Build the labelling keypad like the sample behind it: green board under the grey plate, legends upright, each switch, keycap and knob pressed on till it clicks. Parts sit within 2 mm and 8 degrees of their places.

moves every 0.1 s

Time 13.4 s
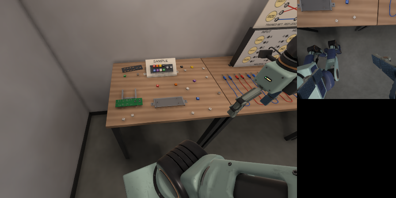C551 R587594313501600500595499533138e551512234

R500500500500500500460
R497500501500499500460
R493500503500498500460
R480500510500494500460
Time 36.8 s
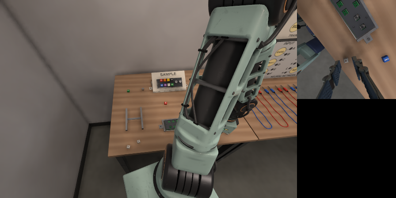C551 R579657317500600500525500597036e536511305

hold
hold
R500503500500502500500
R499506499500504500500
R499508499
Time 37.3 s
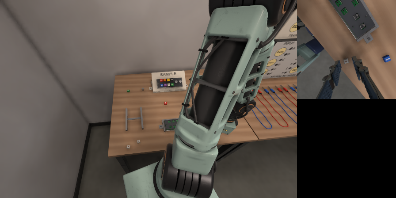C551 R579658317500600500528500596036e536511306

R499510499
R500509500e511503501
R501506500500500500471e510501498
R500503500e507501498
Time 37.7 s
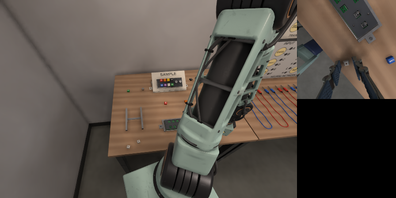C551 R579662317500600500528500596036e540513307

R500502500e504500498
R500501500
hold
hold
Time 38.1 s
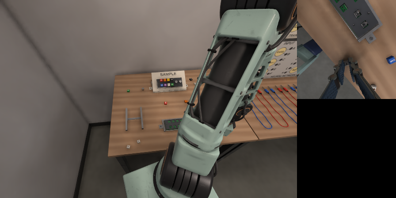C551 R579662317500600500528500596015e541513307

hold
hold
R499496500
R497490501500499500500
R487479506500497500500
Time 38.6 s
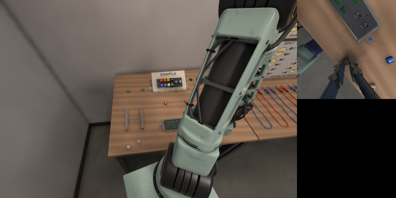C551 R578660317500600500528500596014e539512305

R474471512500493500500
R456475518500489500500
R443483522499485501500
R438492523499484501500
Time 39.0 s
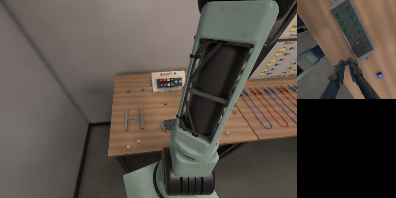C551 R561650325501600500512500599014e525505294

R441498520500485501500
R451504514501488501500
R463509510501491501500
R478513506500495501500
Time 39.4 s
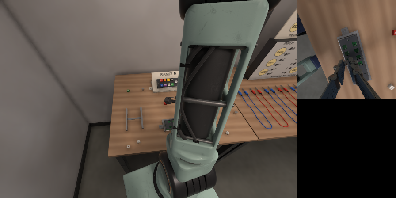C551 R539651333501600500493500600014e518505293

R490514503500498501500
R497510501
R499505500
hold
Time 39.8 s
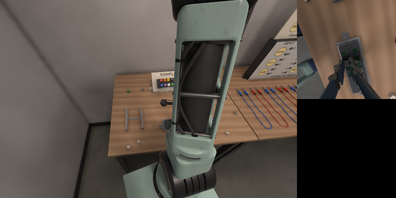C551 R536655333500600500492500600014e517507298

hold
hold
R500501500
R499502501500499500500
R499503501
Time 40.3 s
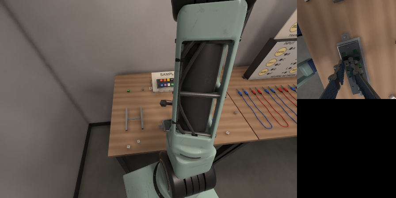C551 R536656333500600500491500600014e518507299

R500504500
R501504500
R500504500
hold
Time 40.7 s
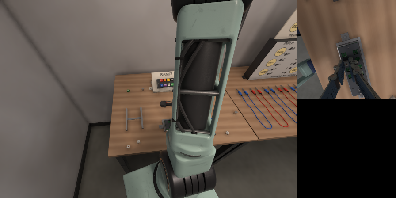C551 R536658334500600500491500600014e518508301

hold
R500501500500500500510
R500501500499500500505
hold
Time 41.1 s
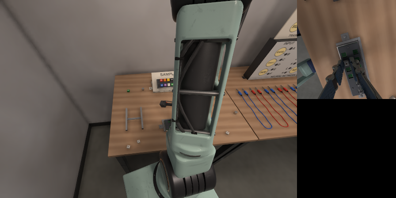C551 R536657334500600500491500600020e518508301

hold
R500501500
R500497500
R500494500
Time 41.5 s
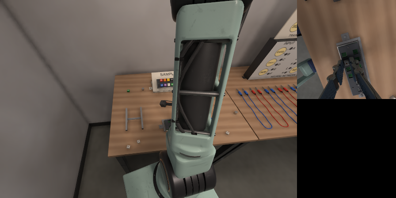C551 R536656333500600500491500600020e517507300

R500492500
R500493500
R500496500
hold
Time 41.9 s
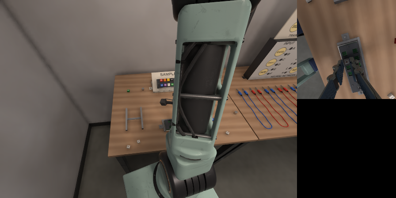C551 R536654333500600500491500600020e517506297

hold
R500500500500500500480
hold
hold
hold
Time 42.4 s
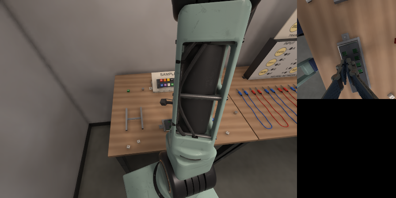C551 R536654333500600500491500600000e517506297

R500501500
R500503500
R500505501e497502506
R500506501e497503508
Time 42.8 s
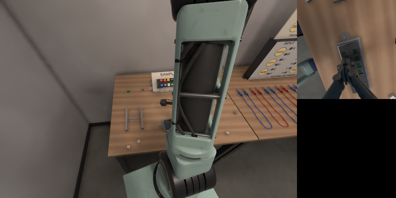C551 R536655333500600500491500600000e517507298

R500507500e500503508
R500508500e501504509
R500509501e501504510
R500509501500500500500e501504509
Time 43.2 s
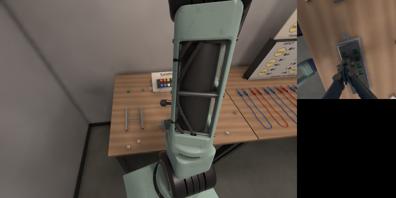C551 R536656334500600500491500600000e517507300

hold
hold
hold
R500505501
R501499500500501500500
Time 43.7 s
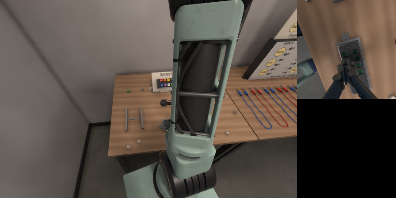C551 R536655334500600500491500600000e517507299

R507490500500503500500
R517481499500505500536
R534484497500511500500
R550492495500516500500
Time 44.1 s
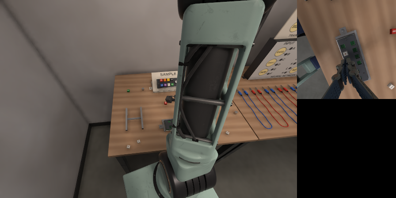C551 R544650333500600500500500600006e520505294

R562498494500520500500
R568500493500522500500
R571500493499522499500e522512528
R570500493499522499500e523515529
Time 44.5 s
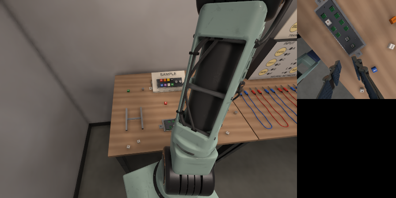C551 R573649329499600500532500595036e529508302

R566501494500521499500e526516526
R562503494500520499500
R551508495500516499500
R540512496500513499500
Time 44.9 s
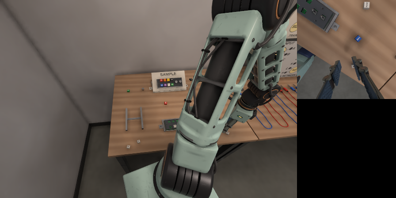C551 R600651326499600500558501581036e542516312

R524514498500508499500
R512513499500504498500
R505509499500502498500
R501504500
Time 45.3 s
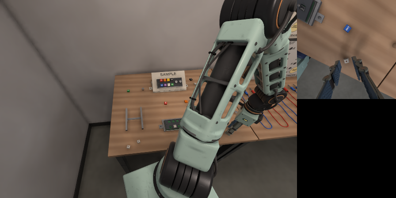C551 R608656325500600500565500576036e549521316

R500502500
hold
hold
hold
R500503500
